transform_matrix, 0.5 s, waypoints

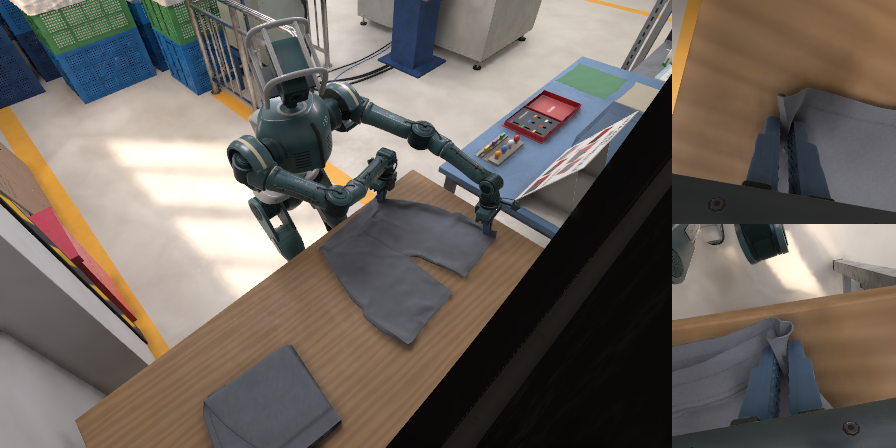R 283 184 814, -1 -6 -100, 0 100 -6, 9. L 680 312 817, 22 -3 -98, 6 -100 4, 9. Base. Camera 937 -690 1945, -47 44 -76, 72 69 -5
right matrix: -1.000 0.004 -0.006 0.283 0.004 0.998 -0.059 0.184 0.006 -0.059 -0.998 0.814; gripper: 0.009
left matrix: 0.975 0.058 0.215 0.680 0.066 -0.997 -0.027 0.312 0.213 0.040 -0.976 0.817; gripper: 0.009
base: 0.000 0.000 0.000

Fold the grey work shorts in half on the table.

right matrix: -1.000 0.003 -0.012 0.283 0.004 0.998 -0.059 0.181 0.012 -0.059 -0.998 0.809; gripper: 0.008
left matrix: 0.975 0.060 0.216 0.680 0.067 -0.997 -0.026 0.310 0.214 0.040 -0.976 0.815; gripper: 0.008
